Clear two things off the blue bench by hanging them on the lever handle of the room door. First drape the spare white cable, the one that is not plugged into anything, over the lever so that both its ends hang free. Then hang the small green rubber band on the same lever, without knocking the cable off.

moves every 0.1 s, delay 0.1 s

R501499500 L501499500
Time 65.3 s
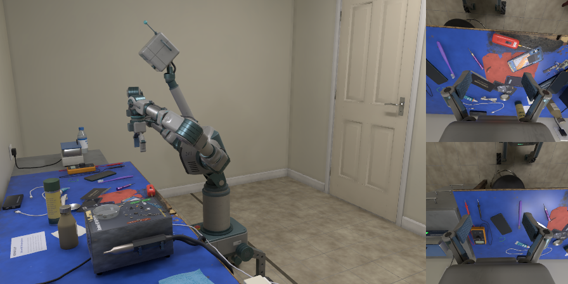C512 R395581728500600500546500411096e391565797 L419585638500600500545500411096e481556595

B501501495
B505503482
R501498500 B510507465
B514509451
B517511441
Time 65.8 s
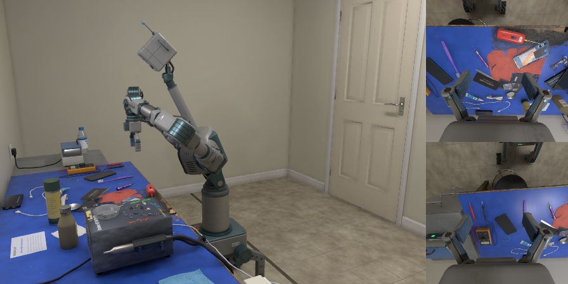C512 R394581734500600500539500408096e394565801 L411585642500600500538499408096e473556594

B518512436
L502498500 B518512436
B516510441
B513508452
B509506466
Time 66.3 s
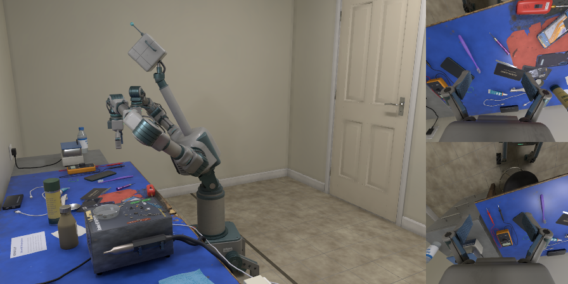C512 R394581750500600500517500401096e409565816 L390585657501600500516500401096e438556596

B505503483
hold
hold
hold
hold
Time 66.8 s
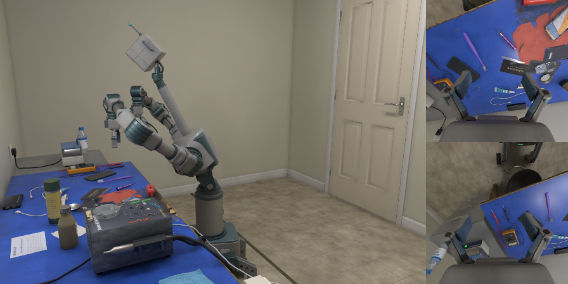C512 R394581753500600500512500401096e414565820 L386585661500600500512499401096e429556598

R499499498500502500460 L496500501502503501460
R498500497500504501460 L490500503505508502460
R495501494500506502460 L479501505510514504460
R492502492500510502460 L469502507514520507460
R488504489499514503460 L460502508516523511465
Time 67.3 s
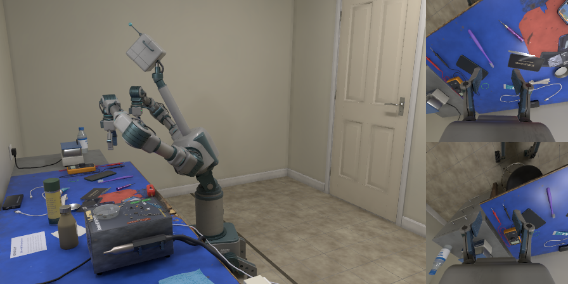C512 R392582752498600500504500400052e413564819 L379586663497599511495511401050e426559598

R485505486499517504478 L454501509517524515500e486524496
R484506485498519505500 L451499507516523520500e487524496
R483506484498521505500 L448497504515521524500e488524496
R482506483497521505500 L447495500512519527500
R482507483497521505500e494495489 L447493495509516529500
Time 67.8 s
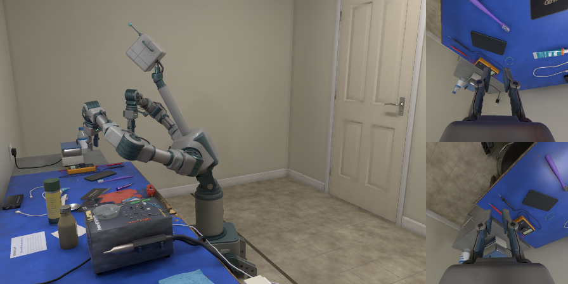C512 R383585744491600499469496405021e411562814 L352586667477587544448527419026e420571595

R482507484497521505500 L447492490506512530500
R482505484496521505500 L449490486503509531500
R482506484495521505500 L451489482499506532500e496517497
R482507484495520505500 L452489478496503533500e497515497
R482506484495520505500 L454487473493501533500e498514497
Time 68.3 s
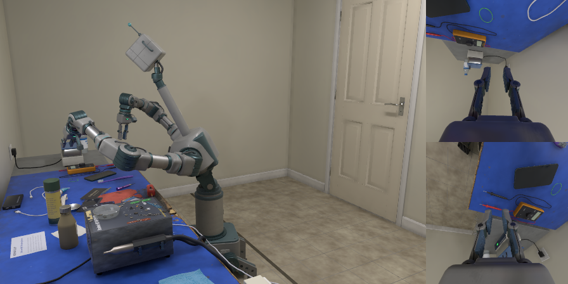C512 R372590735482598498435486425021e407560808 L323582660445562556426494433026e416582593

R483506484495521505500e489502487 L458485470491498532500
R482507484494521505500e485507486 L460484466489496532500
R481506484494520505500e486506486 L463481463486494532500
R482506484493520504500e489502484 L469479462484492531500
R483506484493520504500 L474476462483491531500
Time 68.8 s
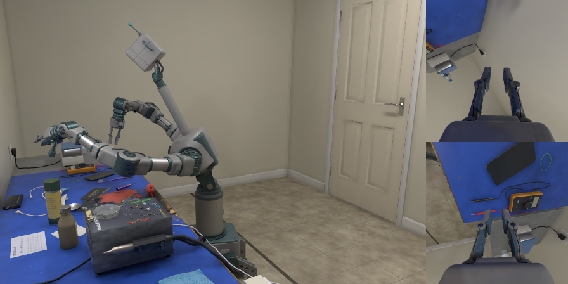C512 R361594726473596497413474458021e402560801 L300574642415530542448442437026e416588591

R483506484493520505500 L479475464482490530500
R482506485492520505500 L484473467481490529500
R482506485492520504500 L491472474480492528500
R482507485492520504500 L497473481479494528500
R482507485491519504500 L502477491476497527500
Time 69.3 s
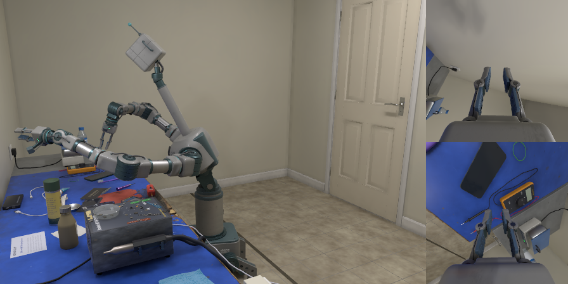C512 R350598717465593496406465498021e398560793 L290561624403491524499408461026e416591590

R482507485491519505500 L505483501474500524500
R483508486491519505500e493502484 L508492510472504519500
R484508485490519504500e493502483 L510503517469506515500
R484508486489519504500 L509516518468507509500
R483510486489519504500 L507530519466508503500
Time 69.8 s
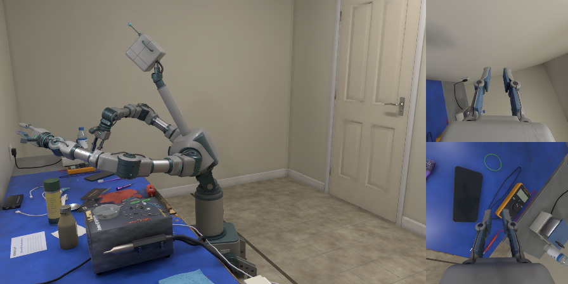C512 R340603708456590495416461539021e395560785 L293558627413472540534407511026e418590589

R483511487489518504500 L506538515466507499500
R484510487489518504500 L506543511466506496500
R485511487489518504500 L506546506466506495500
R485512487488518504500 L507548501466506495500
R485512488487518504500 L509549496466507494500
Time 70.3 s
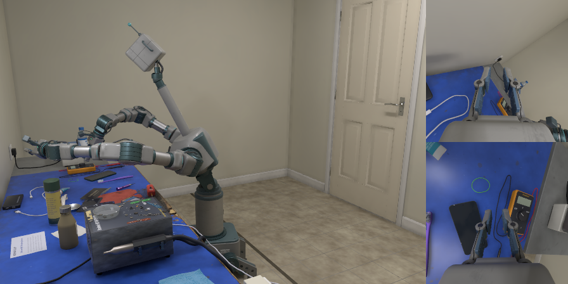C512 R330610700448585494439468572021e391563777 L295582632419508558537430561026e420577591

R485513488487518504500 L512547493466508493500e495494510
R486513488487517504500 L515545490467509493500e494501506
R487514487487516503500e493511483 L518544487467511493500e495503504
R486513489488516503500 L520541486468513493500e494506503
R488512490489515503500 L523537486470515492500e493509502
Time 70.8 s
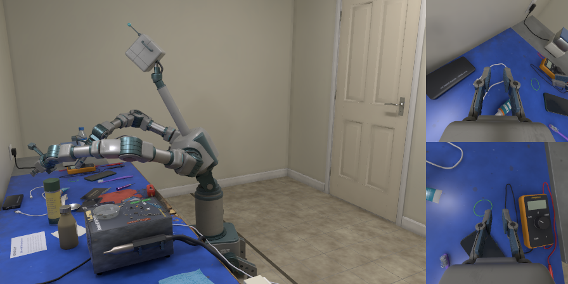C512 R321619692441580493469486594021e387568770 L303608626432552552545473585026e421573594

R491511493490512503500 L523533486473516492500e493511502
R494508495492509502500 L520527488477515493500e493514501
R496505497494506501500 L513521494486509495500e492516500
R498501498496503501500 L506514499e494516498
R500499499 L503506501
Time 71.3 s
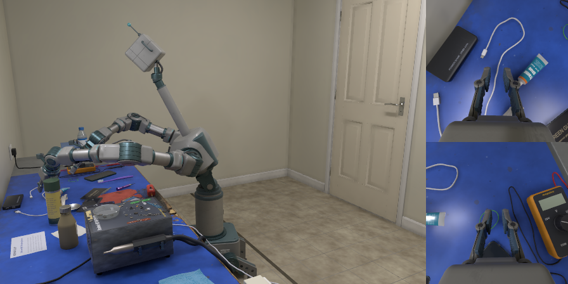C512 R316624689437577492487499599021e385572765 L311624620450577540563500578026e420577592

hold
hold
hold
hold
hold
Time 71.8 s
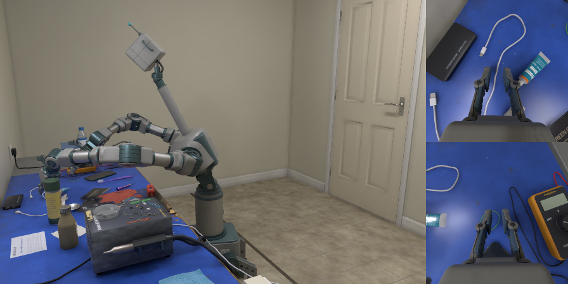C512 R316624688436577492487500599021e385572765 L312626620450577540563500578026e420579591

R502498502 L502497502
R502497503 L502496503
hold
L502496502
R501498501
L501498501
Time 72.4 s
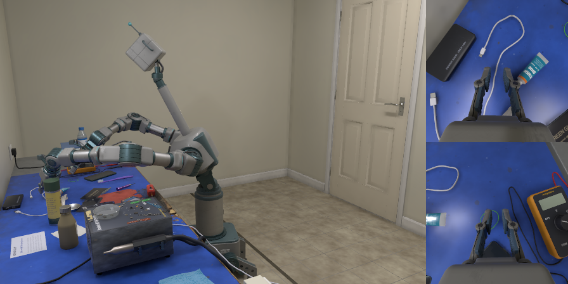C512 R317624689436577492487500599021e385572766 L312625621450577540563500578026e420578591

hold
R501500501 L501500501
R500502501500501501500 L501501501
R500503501 L501503500
R500503501 L501503500500500501500
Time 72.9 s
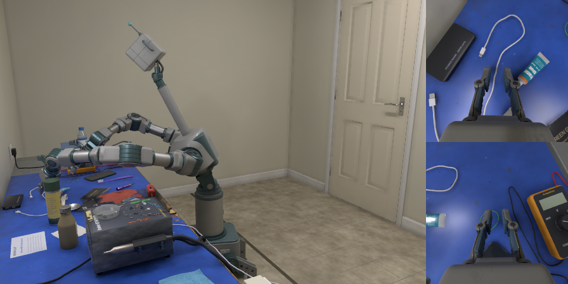C512 R316625689436576492488500599021e385572765 L312626621450577540563500578026e420579591

R500504501 L501503501
R500504501 L500503501
R500503502 L500503501
R500503502 L501503501
R500503502 L501503501
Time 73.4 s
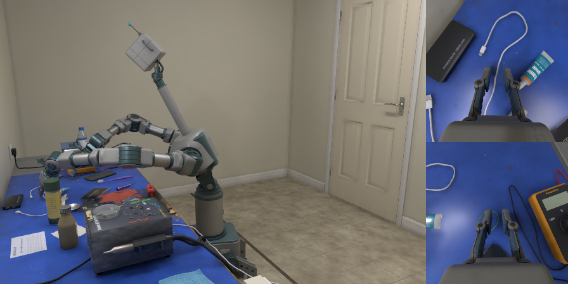C512 R316628689436576492488500599021e384574765 L311629620450576540563500578026e420580590

R500503501 L501503501
R500504501 L501503501
R501504501 L501503501
R501504501 L502503501
R501503501 L502503501
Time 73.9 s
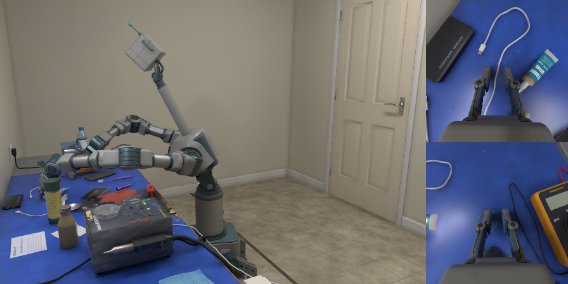C512 R315631689436576492488500599021e384575765 L311631620450576540563500578026e419582590

R501503501 L501504501
R501498501 L501498501
hold
hold
hold
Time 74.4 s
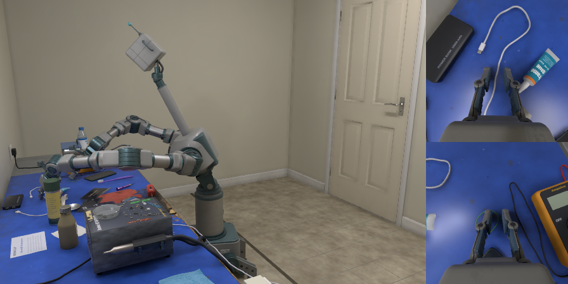C512 R315631689436576492488500599021e384576765 L311632620450576541563500578026e419582590

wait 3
R501500501 L501498502
R501502501
R501503501
R501498501
hold
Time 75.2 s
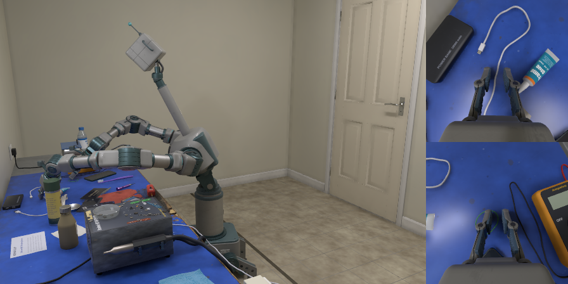C512 R315632689436576492488500599021e383576765 L311632620450576540563500578026e419582590

hold
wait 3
R501499501500500500480 L502498501500500500474
hold
L501498501
hold
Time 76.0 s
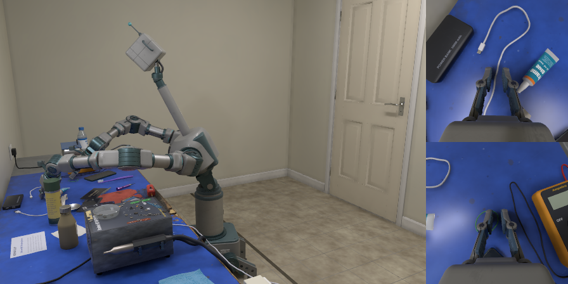C512 R315632689436576493488500599010e383576765 L311632620450576541563500578013e419582590

hold
hold
hold
hold
hold
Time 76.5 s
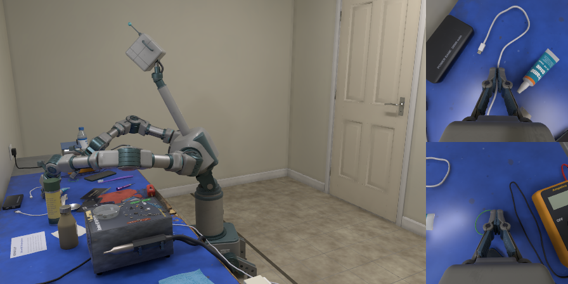C512 R315632689436576493488500599000e383576765 L311632620450576541563500578003e419582590

hold
L502498501
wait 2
R502493502 L501492501
R503487502 L501483501500499501500
R504476503500501500500 L502468501500497502500
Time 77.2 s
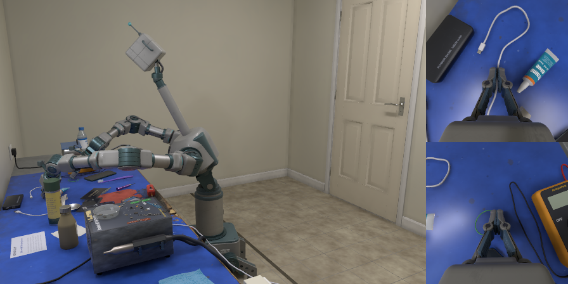C512 R315631689436576493488500599000e384576765 L311631620450576541563500578003e419582590

R506468504 L502456500501497502500
R509460507500501500500 L502448501501497502500
R513457511500502500500 L502445502501496501500
R517458515 L502443502501495502500e499479513
R521461518500502500500 L502443502501496502500
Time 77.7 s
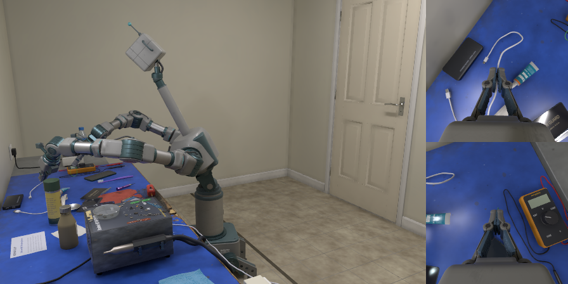C512 R319614692436576494490500600000e387568769 L311608620445574539558500582003e422573592

R524465522e513482518 L501443501501496502500e494489514
R527470524500502499500e514484522 L501444501502495503500
R530474527e514487525 L503444501501490503500
R532477528500502499500e510496527 L504443503500485503500e499481517
R534478530e507503528 L505441504500482503500e499482519
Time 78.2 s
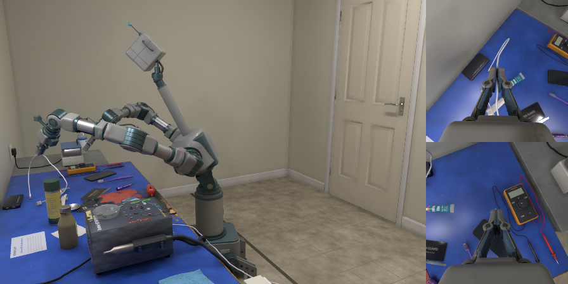C512 R333596704436576495493500600000e396557782 L312578620438571534548500588003e424562598

R533480530500502499500e504510528 L506445504501479503500e500482520
R532480529500502500500e507506526 L511448508501477505500e506481514
R533480529e508505524 L518453513501477506500e510483509
R534479529500502499500e508506522 L530464519503477502500e511486506
R533480530e511503521 L538477525506477498500e508490505
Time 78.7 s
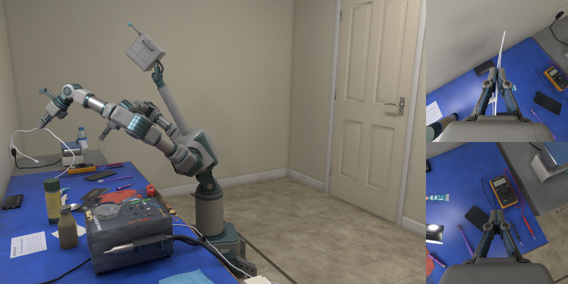C512 R351585719435576496495501600000e401559798 L317549624425565508511500599003e429550605

R532480529501502499500 L541490529506478497500e506494501
R533479529 L545498532506480497500e503498499
R533479529500502499500 L547501532505481498500e499500500
R533480529500502499500 L546503532505481498500e494502504
R532480528 L545504532505481499500e491501509
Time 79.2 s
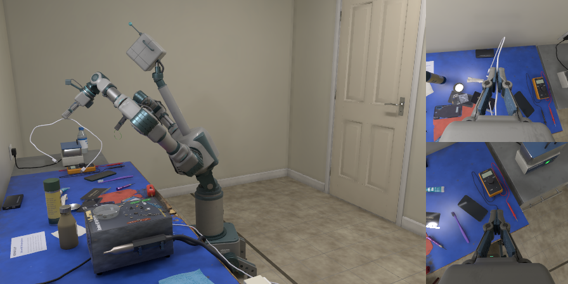C512 R369574735436576498498501600000e411558811 L340543639427567485471490595003e434546604

R532480528501502500500e509507514 L545504532505481499500e494495514
R529482525e506507511 L543503530504482499500
R525485521500502499500 L539502527504484500500
R518488515 L529502520503488500500
R511492508 L518502511502493499500
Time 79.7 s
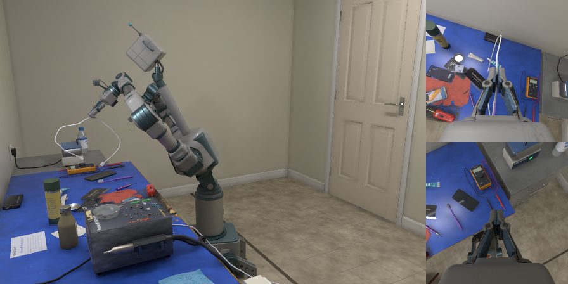C512 R385565750435576500500501600000e419559820 L363545655435568467441482579003e435542610

R504496503 L508502504
R501498500 L502500500500499499500
hold
hold
hold
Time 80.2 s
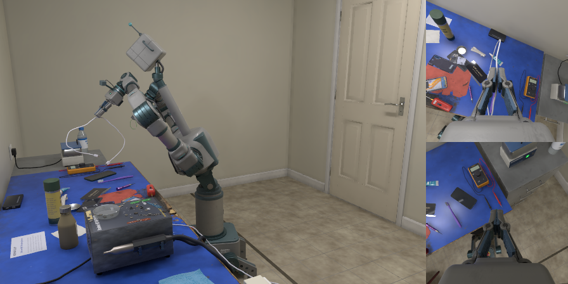C512 R388563752436577500501501600000e421559821 L368546659438569463436482574003e435540613

hold
R501499498 L501500498
R501499496 L501500497
hold
hold
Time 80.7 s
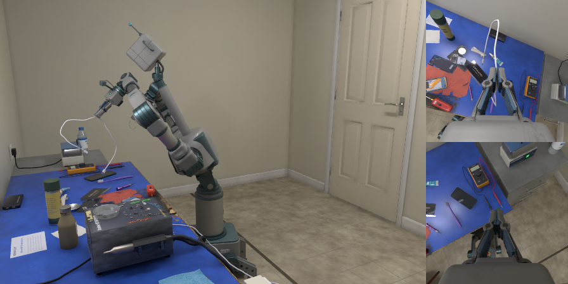C512 R388564751436577500501501600000e420559821 L368546658438569463436482575003e435541613

hold
hold
L502499499
hold
hold
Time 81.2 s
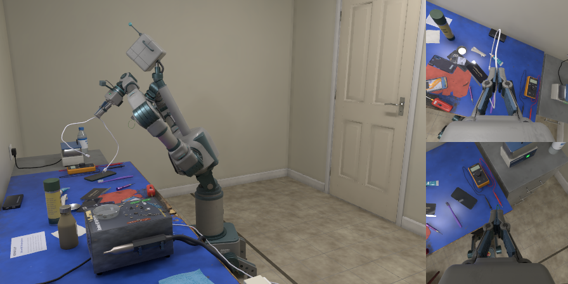C512 R388564751436577500501501600000e420559820 L368546658438569463436482575003e435541613

hold
hold
hold
hold
hold
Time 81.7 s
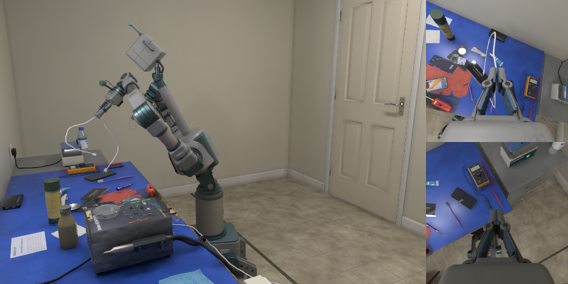C512 R388564751436577500501501600000e420559820 L368546658438569464436482575003e435541612

hold
hold
hold
hold
hold
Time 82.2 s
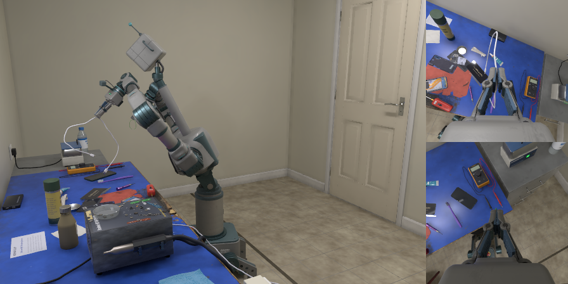C512 R388564751436577500501501600000e420559820 L368546658438569463436482575003e435541612

hold
hold
hold
hold
hold
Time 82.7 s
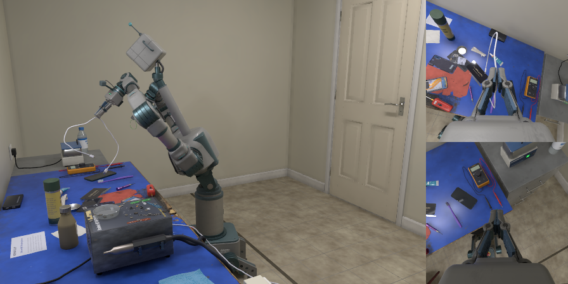C512 R388564751436577500501501600000e420559820 L368546658438569463436482575003e435541612

hold
hold
hold
hold
hold
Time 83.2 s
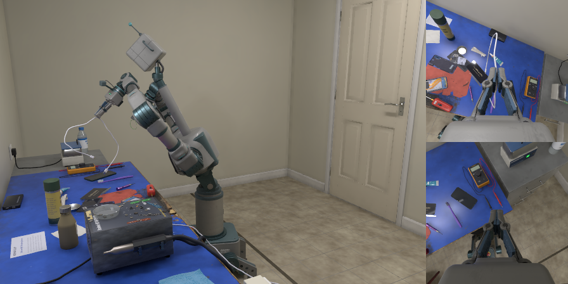C512 R388564751436577500501501600000e420559820 L368546658438569463436482575003e435541612

hold
hold
hold
hold
hold
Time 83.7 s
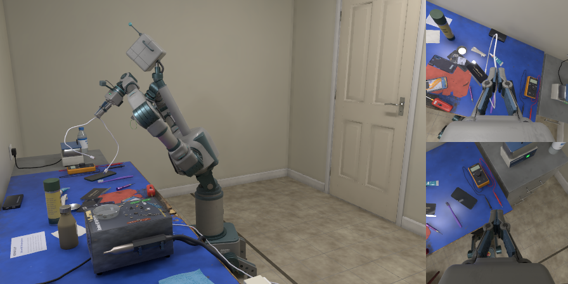C512 R388564751436577500501501600000e420559820 L368546658438569463436482575003e435541612

hold
hold
B499499498
B495495492
B490490484
